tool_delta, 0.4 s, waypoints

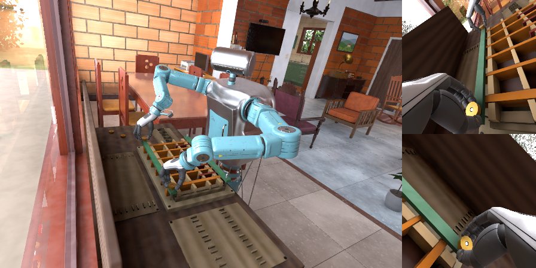R -230 517 1045, 0 100 0, -85 0 -53, 23, tips 15 28 124, 24 65 125, 6 66 125. L -41 516 678, 0 100 0, 89 0 -46, 23, tips 16 -28 124, 25 -66 126, 7 -66 125. Base. Camera 586, 5 40 92, 99 -13 0

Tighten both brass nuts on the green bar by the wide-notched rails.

R499501500500500598485t501509499i499493498m500496499 L499498500500500600486t497491498i499505499m500504499 B500500500
